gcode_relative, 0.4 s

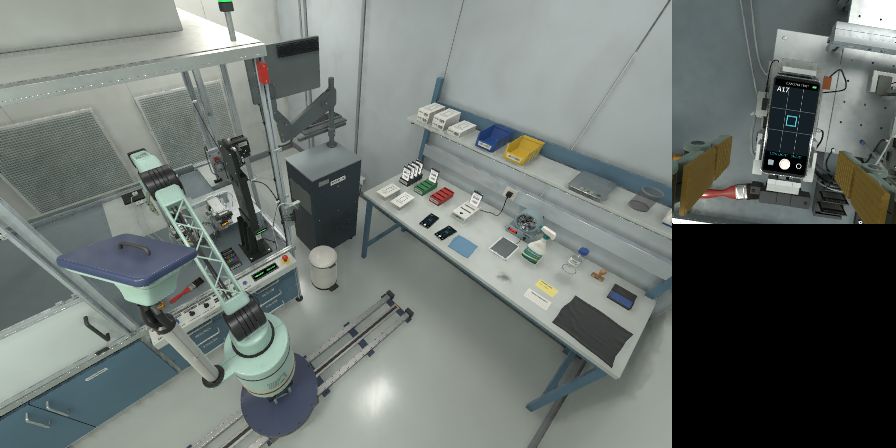R 978 50 334, 0 0 -100, 1 -100 0, 114. Base. Camera -646 49 1450, 56 -44 -70, -62 -78 0

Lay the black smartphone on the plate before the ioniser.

G91 G1 X6.5 Y-3.5 Z-31.9 A0.0 B0.0 C0.0 S107.3
